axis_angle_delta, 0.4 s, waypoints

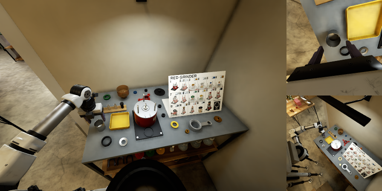R 571 305 104, 0 0 -100, 24 -97 0, 73. Base. Head 4 44. Camera 252 5 631, 72 5 -69, 6 -100 0

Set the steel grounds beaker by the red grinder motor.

position: 0.5 0.3 -4.5
base: 0.0 0.0 0.0
